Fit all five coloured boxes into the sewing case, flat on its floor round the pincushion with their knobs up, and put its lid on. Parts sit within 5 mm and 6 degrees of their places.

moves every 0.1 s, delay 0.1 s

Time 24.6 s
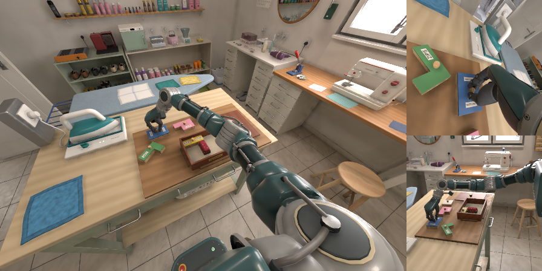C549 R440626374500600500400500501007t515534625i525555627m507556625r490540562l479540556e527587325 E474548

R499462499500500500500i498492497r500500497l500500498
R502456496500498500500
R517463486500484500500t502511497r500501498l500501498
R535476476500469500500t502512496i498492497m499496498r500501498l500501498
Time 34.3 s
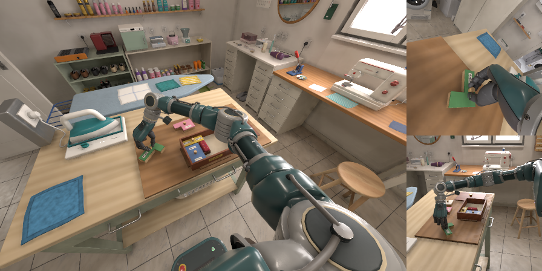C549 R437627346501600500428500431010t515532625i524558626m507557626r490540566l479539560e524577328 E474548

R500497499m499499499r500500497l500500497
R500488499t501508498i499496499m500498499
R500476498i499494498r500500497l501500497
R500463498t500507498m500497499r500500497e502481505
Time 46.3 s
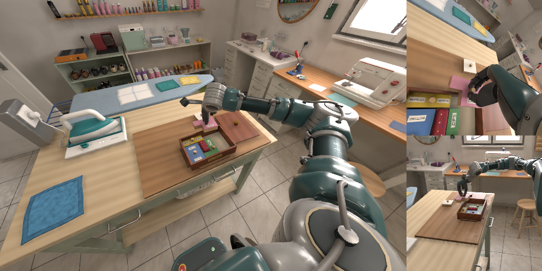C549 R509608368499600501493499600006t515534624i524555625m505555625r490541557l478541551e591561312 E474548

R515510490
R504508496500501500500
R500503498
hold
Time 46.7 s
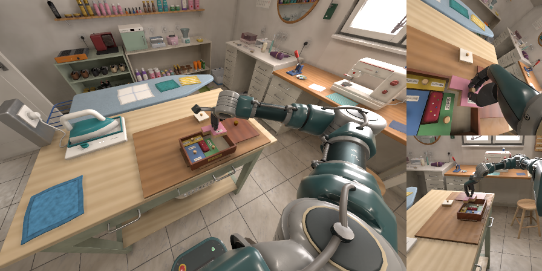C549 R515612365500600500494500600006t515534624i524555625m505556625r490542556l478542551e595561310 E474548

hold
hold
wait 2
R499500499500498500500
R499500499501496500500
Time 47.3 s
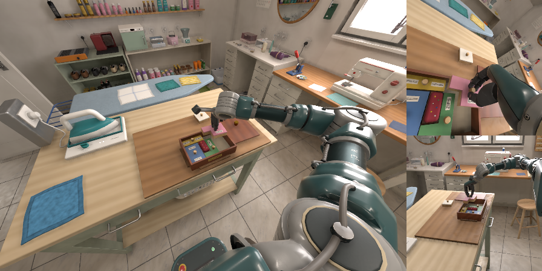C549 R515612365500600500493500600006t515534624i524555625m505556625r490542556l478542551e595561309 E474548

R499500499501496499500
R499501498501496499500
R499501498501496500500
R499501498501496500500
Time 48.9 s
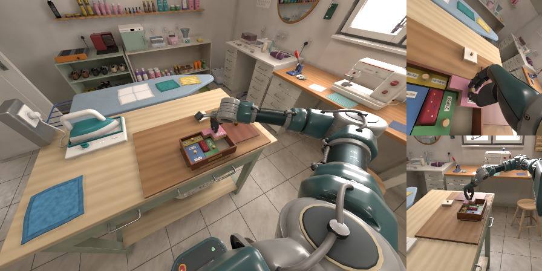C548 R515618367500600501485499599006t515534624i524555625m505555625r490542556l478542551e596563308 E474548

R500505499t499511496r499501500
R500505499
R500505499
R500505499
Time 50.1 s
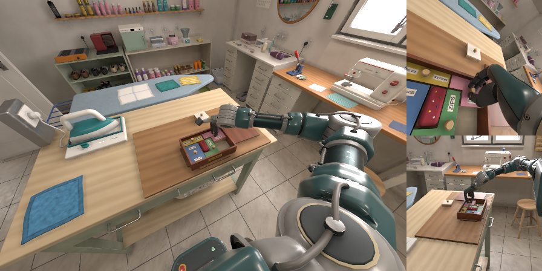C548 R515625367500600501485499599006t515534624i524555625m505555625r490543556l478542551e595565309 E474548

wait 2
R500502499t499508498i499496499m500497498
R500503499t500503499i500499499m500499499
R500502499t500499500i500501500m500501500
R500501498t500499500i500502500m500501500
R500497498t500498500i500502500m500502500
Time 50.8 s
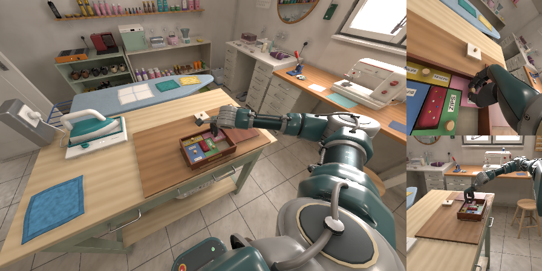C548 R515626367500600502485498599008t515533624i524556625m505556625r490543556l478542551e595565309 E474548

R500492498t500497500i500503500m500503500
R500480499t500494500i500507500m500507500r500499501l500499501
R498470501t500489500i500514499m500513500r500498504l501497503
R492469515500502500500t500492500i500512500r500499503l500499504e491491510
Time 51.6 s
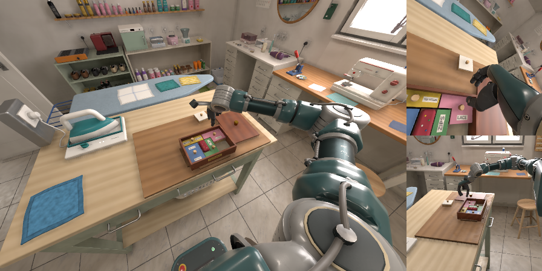C549 R509612381500600500490500599034t515522624i524571625m506571625r490540564l479539557e583563318 E474548

R477502552501505500500r500500502l500500502
R478509549501504500500
R481516542501504500500
R488521526501503500500
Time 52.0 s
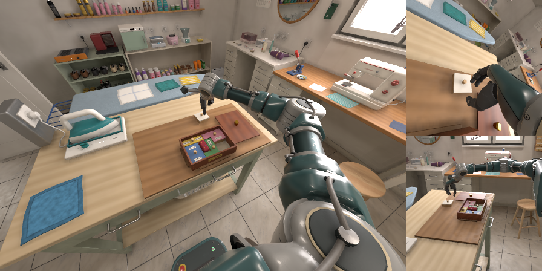C549 R500614403500600499496501600034t515522624i524571625m506571625r490540566l478539560e565566327 E474548

R495520510e487506503
R500512500
hold
R500500498
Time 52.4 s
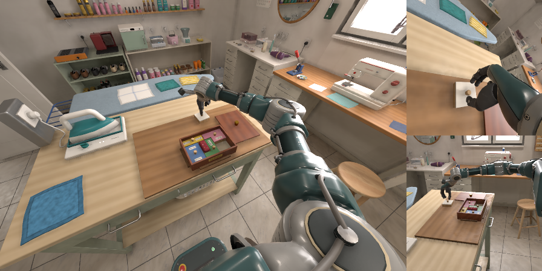C549 R498621407500600500498500600034t515522624i524571625m506571625r490540566l478539560e562568327 E474548

hold
hold
R500500499
hold
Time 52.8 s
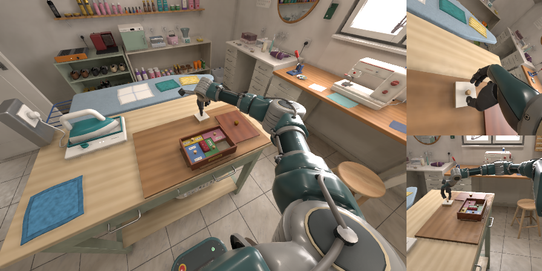C549 R498621408500600500499500600034t515522624i524571625m506571625r490540566l478539560e562568328 E474548

hold
R501506497t500502500i500498500m500498500
R502513497t500504500i500496500m500495500
R501515497
R500511498t500503500i500496500m500495500
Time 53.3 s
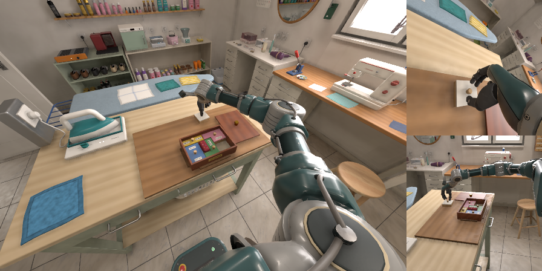C549 R499625407500600500499500600029t515525624i524569625m506568625r490540566l478539560e562570327 E474548

Rt500503500i500496500m500495500
R500501499i500496500m500495500
Rt500503500i500496500m500495500
Rt500503500i500496500m500495500
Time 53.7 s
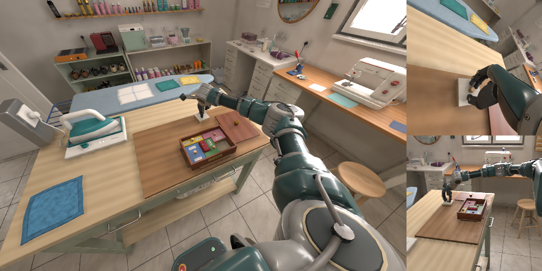C549 R499627407500600500499500600020t515528624i524564625m506562625r490540566l478539560e562571327 E474548

R499499498t500503500i500496500m500495500
Rt500504500i500496500m500495500
Rt500504500i500496500m500495500
Rt500504500i500496500m500501500
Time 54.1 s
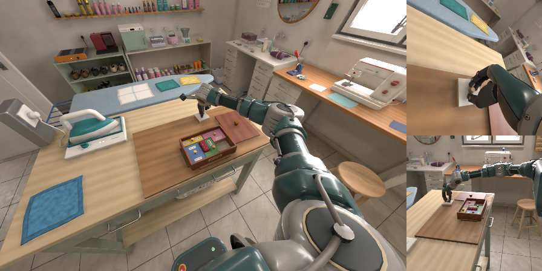C549 R499627407500600500499500600011t515532624i524559625m506556626r490540566l478539560e562571327 E474548

Rt500499500i500495500
Rt500501500i499500500m500498499
R500497499t500506499i499498499m500495499r500500499l501500499
R500488499t501509498i499497498m499494498r500500497l501500497
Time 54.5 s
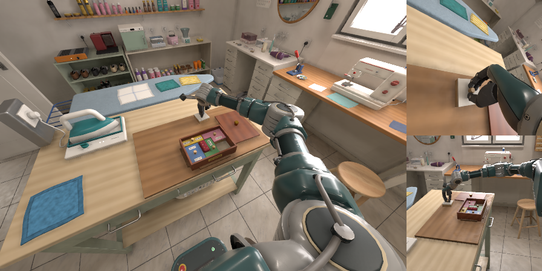C549 R499627407500600500499500600010t515532624i524557626m507556625r490540566l478539560e562571327 E474548

R500476499
R499462498t500508498i499495499m500495498r500500497l501500497
R501456495500501500500t500508498r500500497l501501497
R508463479t500509497e518485496
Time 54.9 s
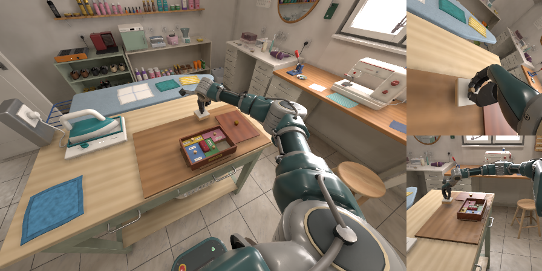C549 R499616407500600500499500600007t515533624i524557625m506554625r490540563l479539556e564566327 E474548

R517477461500502500500t500510497i499495498m499495498r500500497l500500498e534489488
R524489448t500511497i499494498m499494498l500500498e542493482
R525496444499502500500r500501497l500500498
R525500443499502500500l500501498
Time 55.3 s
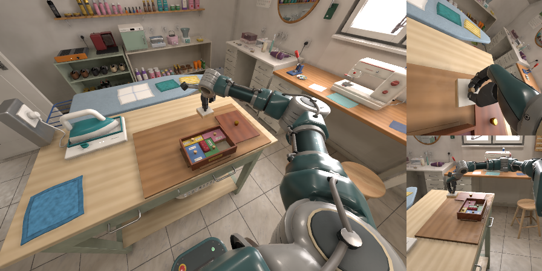C549 R505608394500600501501499600006t515534624i524556626m506554626r490540560l479539554e575563323 E474548

R525501443499502500500t501511496r500501498
R525500442499502500500
R525500442499502499500
R524501445499502499500t500511497r500501499l500501499
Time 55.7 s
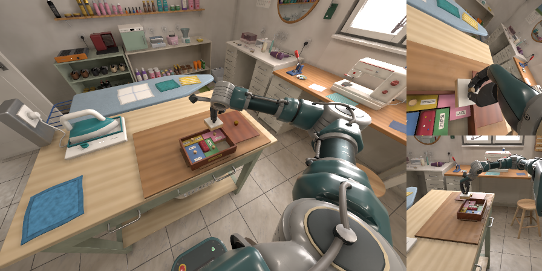C549 R517608368500600501504499600006t515534624i524556626m506554626r490541557l478540552e595561309 E474548

R522503451499502500500
R515508465
R507511481
R501509492m500494497r499501499
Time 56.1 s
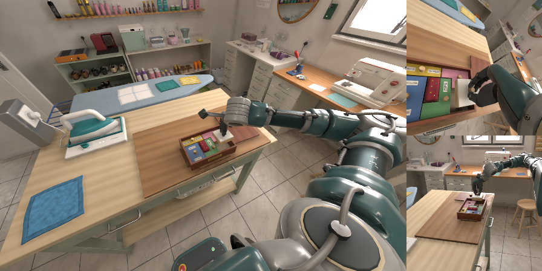C548 R525610352500600501506499600006t515534624i524556626m506554626r490542556l478541551e603559301 E474548

hold
R500500498
hold
hold
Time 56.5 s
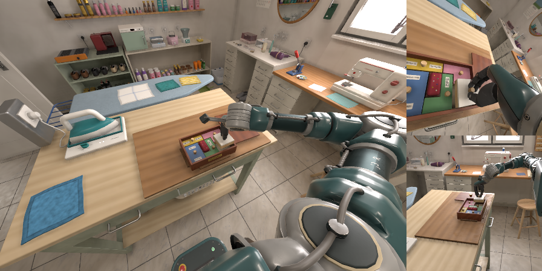C548 R525612350500600500506500600006t515534624i524556626m506554626r490543556l478541551e603559301 E474548

hold
hold
R500500499500501500500
R500501499501502500500
R500502499502502500500
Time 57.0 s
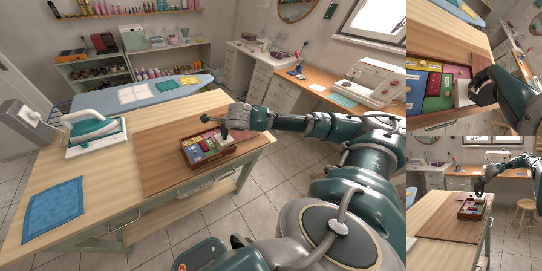C548 R525612351500600501508500600006t515534624i524556626m506554626r489543556l478541551e603559301 E474548

R500502498502502500500
R500502498502502500500
R500503498
R500504499
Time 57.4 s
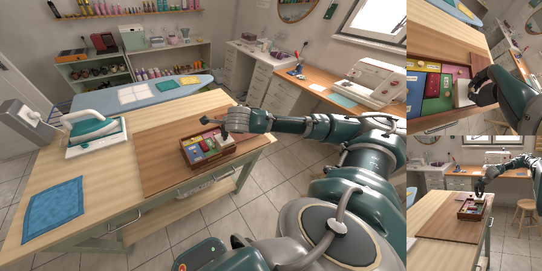C548 R525613351500600503510497599006t515534624i524556626m506554626r489543556l478541551e603560301 E474548

R500505499
R501504498
R502504497
R502504497
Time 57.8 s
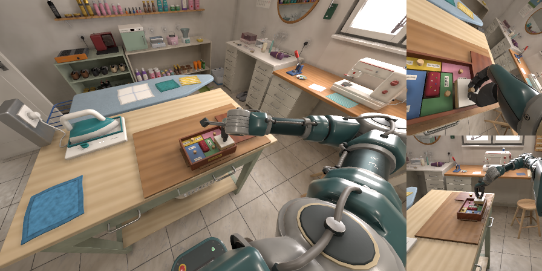C548 R526616350500600503510497599006t515534624i524556626m506554626r489543556l478541551e603560300 E474548

R502504498
R502504498
R501504498
R500505498
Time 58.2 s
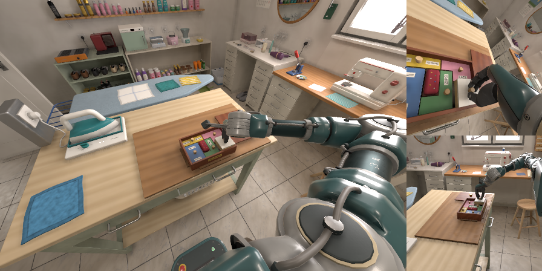C548 R527617350500600503510497599006t515534624i524556626m506554626r489543556l478541551e604560300 E474548

R500505498
R501505498
R501505498
R500505498
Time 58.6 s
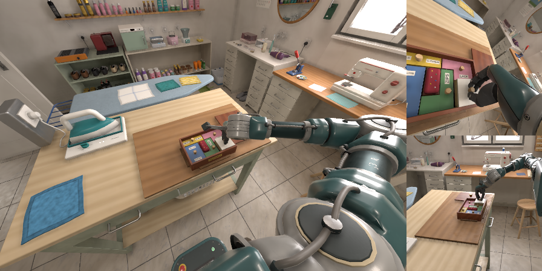C548 R527620350500600503510497599006t516534624i524557626m506553626r489543556l478541551e604560300 E474548

R500505499
R500506499
R500505498
R500505498
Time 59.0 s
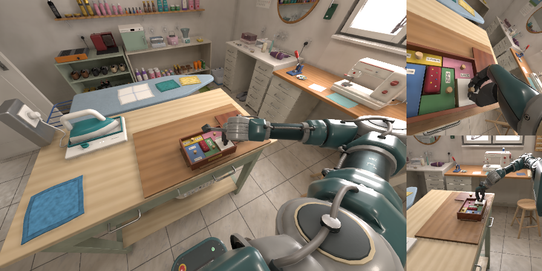C548 R527622350500600503510497599006t516534624i524557626m506553626r489543556l478541551e604561300 E474548

R500505499
R500506499
R500505498
R500505498
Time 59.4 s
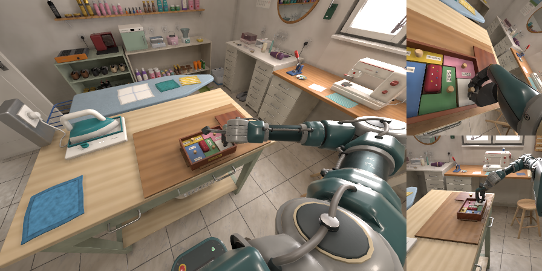C548 R527624350500600503510497599006t516534624i524557626m506553626r489543556l478541551e603562300 E474548

R500505498
R500504499
hold
hold
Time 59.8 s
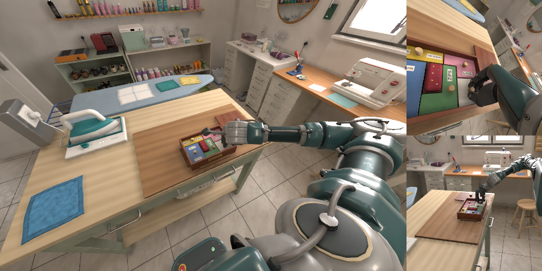C548 R527626350500600503510497599006t516534624i524557626m506553626r489543556l478541551e603562301 E474548

R500503499t499505499i499497499m500497499
Rt501500500i500499500m500499500
R500502498t500499500i500501500m500501500
R500501498500500500500t500498500i500502500m500502500
R500498498t500498500i500503500m500503500
R500492498t499497500i500503500m500503500
R499480499t499491500i500510500m500513500r500499504l500500502
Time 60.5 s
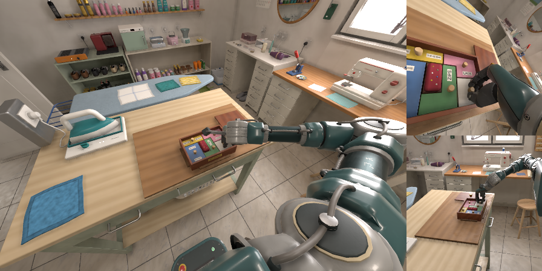C548 R527625350500600503510497599011t516532624i525560626m506556626r489543556l478541551e603562300 E474548

R500470502t499487500i499513499m500516499l500499503
R507469516500504500500t500486500i499514499m500516499r501497504l501498506
R516474533499508500500t500493500i499508500m500510500r500499505l501499503e501491501
R523485547499509500500t500498500r500499505
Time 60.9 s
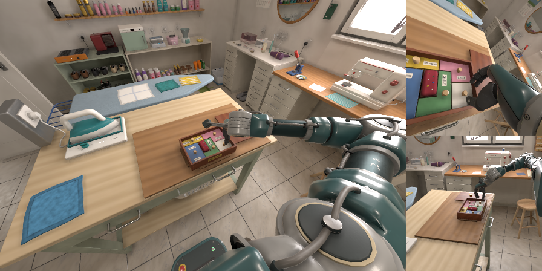C548 R529614355500600503514497599040t515518624i524574625m506573625r490540560l478540555e604559300 E474548

R525495553499509500500r500500504l500500502
R526501555499509500500
R526503554500509500500r500500502
R525510549500509499500l500500502
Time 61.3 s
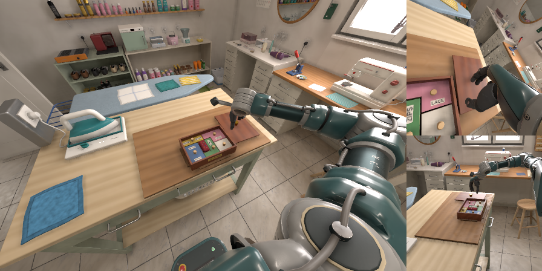C549 R540612377499600500526500596043t515518624i524576626m506576625r490540565l478540558e600559304 E474548

R521519541500509499500
R513523525500506500500
R505522509501503500500
R500513500
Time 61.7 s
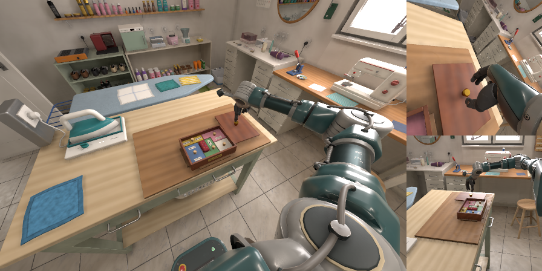C549 R547620391499600499536501593043t515518624i524576626m506576625r490540566l478540559e596563307 E474548

R499504498l501499500
hold
hold
hold
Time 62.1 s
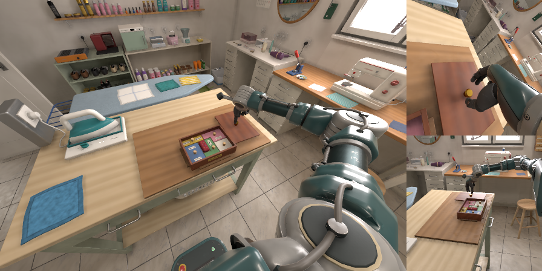C549 R547622392500600500537500593043t515518624i524576626m506576625r490540566l479539559e596563308 E474548

R501507497500501500500t500505500i500494500m500495500
R502515496500501499500e500500500
R502518496t500505500i500493500m500495500
R500513498t500504500i500493500m500495500
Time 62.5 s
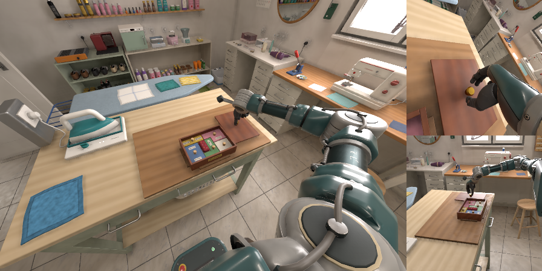C549 R548627391500600500537500593033t515522624i524570626m506571625r490540566l479539559e596563308 E474548

R499508498t500504500i500493500m500495500
Rt500504500i500493500m500495500
Rt500504500i500493499m500495500
Rt500504500i500493499m500495500
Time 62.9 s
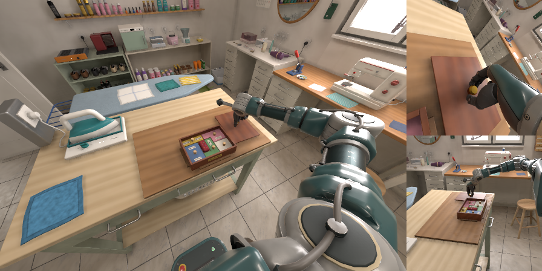C549 R548629391500600500537500593021t515527624i524561626m506565625r490540566l479539559e595564308 E474548

Rt500504500i500498500m500495500
Rt499500500m500495500
Rm500494500
Rt500507498i499494498m500497498r500500499
Rt501514496i499492497m500496497r500500497l500501498
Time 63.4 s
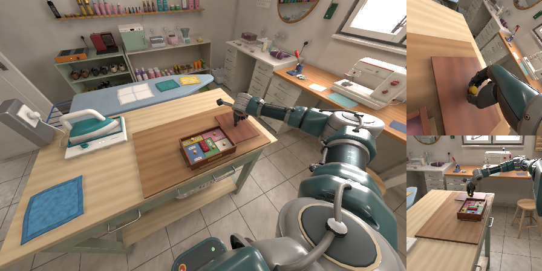C549 R548629391500600500537500593016t515528624i524559626m506560626r490540566l479539559e595564308 E474548

Rt501515496l501500497
Rm499495498r500500497l501501497
Rr500500497l501501498
Ri498493498r500500497l500500498
Rt502512497r500500497l500500498
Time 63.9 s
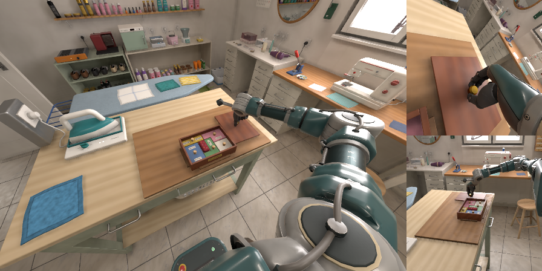C549 R548629391500600500537500593015t515529624i524559625m506560625r490540562l479540555e595564308 E474548

hold
R500497499r500501497l500501498
hold
hold
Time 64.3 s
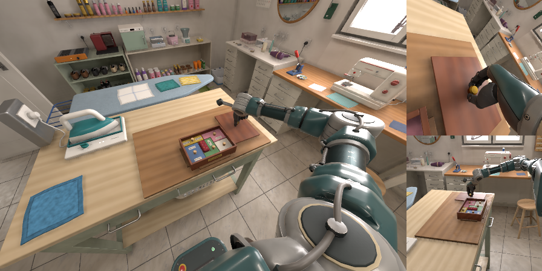C549 R548629391500600500537500593015t515529624i524559626m506560625r490540558l479541553e595564308 E474548

Rt502513497i499492498r500501498l500501498
hold
R499495498
R499489498i498492497r499501499
R500482499
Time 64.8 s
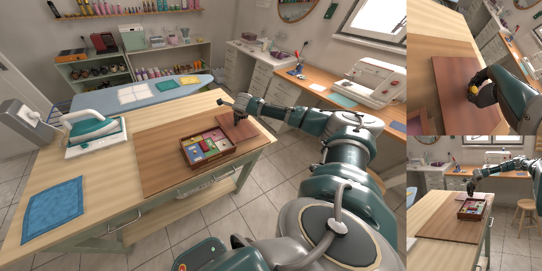C549 R548628391500600500537500593015t515530624i525559626m506560625r490541556l478541551e596563308 E474548

R500476499t501513496m500494497r500502499
R500470499t502515496i498491497m500493497
R499466499t502517495i498490497r500501500
R498470498500498500500
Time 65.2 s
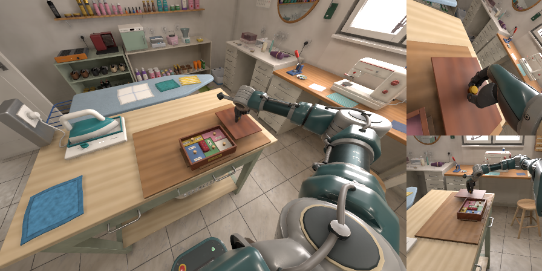C549 R548618391500600500537500593015t515530624i524559626m506560625r490543556l478542551e597561307 E474548

R496477496500493500500i498490496
R491485490500486500500
R481489481501478500500
R473493474501472500500
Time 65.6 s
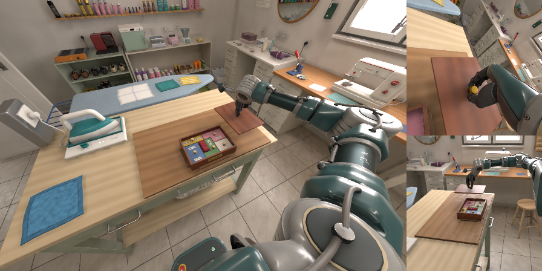C549 R545610388500600500524500597014t515530624i524559626m506560625r490543556l478542551e600559304 E474548

R469496470501469500500
R468498469500468501500
R468499468500468501500
R468499469501468501500
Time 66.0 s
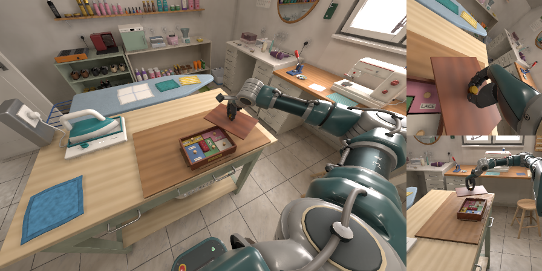C549 R534609378501600501486499599014t515530624i524559626m506560625r490543556l478542551e603558301 E474548

R468499469501468501500
R468499469501468501500
R468499469500467501500
R468499469500468501500
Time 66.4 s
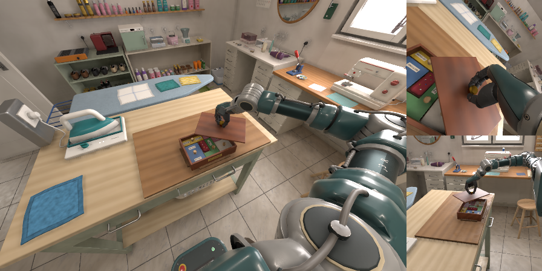C549 R521609366499600503443497582014t515530624i524559626m506560625r490543556l478542551e605557299 E474548

R469499470500469501500e495499507
R472500473500472501500
R477503479500477501500
R485506485500483501500
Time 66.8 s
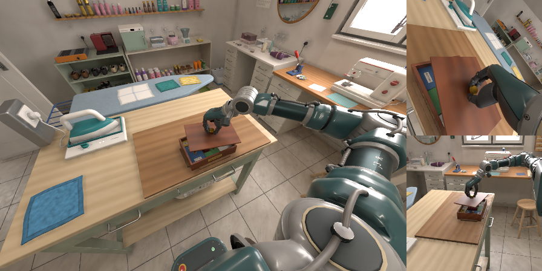C548 R508610353497600503411496546014t515530624i524559626m506560625r490543556l478542551e602558302 E474548

R492507491500489501500
R497505496500494500500
R499502498
hold
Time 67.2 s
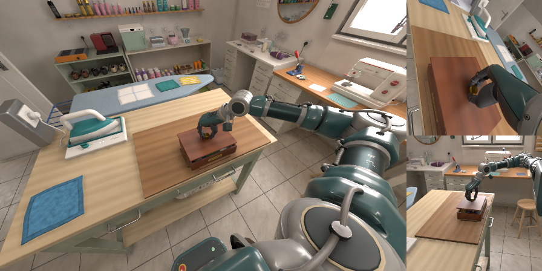C549 R505612351496600502406496533014t515530624i524559626m506560625r490543556l478542551e601559303 E474548

R499499498
hold
hold
hold
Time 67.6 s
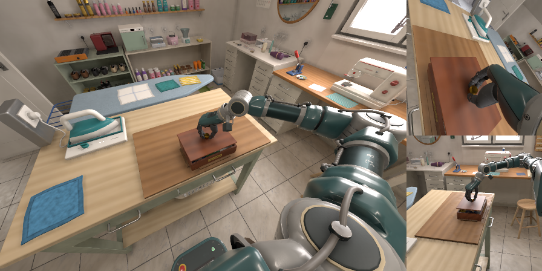C549 R505613350496600502406496533014t515530624i524559626m506560625r490543556l478542551e601559303 E474548

hold
R499500498
hold
hold
hold
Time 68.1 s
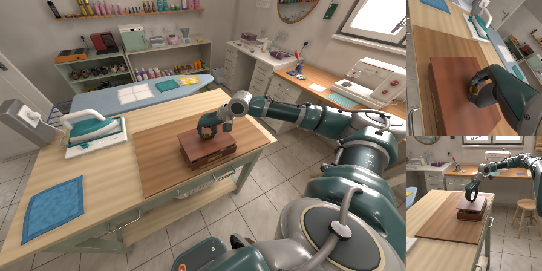C549 R505613350496600502406496533014t515530624i524559626m506560625r490543556l478542551e601560303 E474548

R499500498
R498502498501501499500
R498504498501502499500
R498504499501502499500
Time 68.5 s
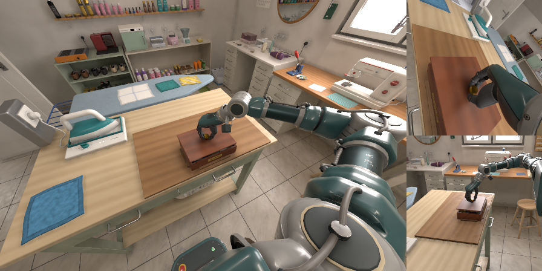C549 R504614350497600503406496534014t515530624i524559626m506560625r490543556l478542551e601560303 E474548

R498504499
R499505498
R502504498
R505501497
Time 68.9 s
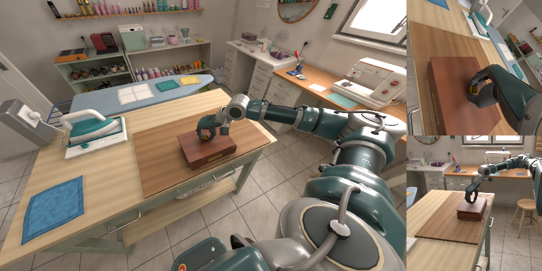C549 R504616350498600503406497535014t515530624i524559626m506560625r490543556l478542551e600560304 E474548

R505499497
R504499497
R502499498
R500500498499500499500
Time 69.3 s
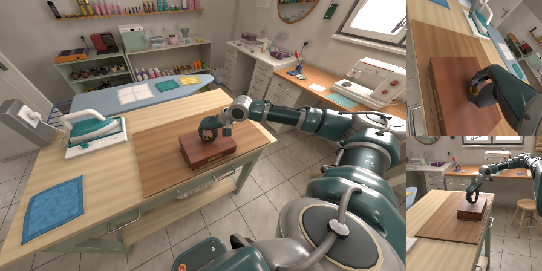C549 R506617350498600503406497535014t515530624i524559626m506560625r490543556l478542551e601560302 E474548

R499500498499500498500
R499501498499500498500
R499500498499500498500
hold
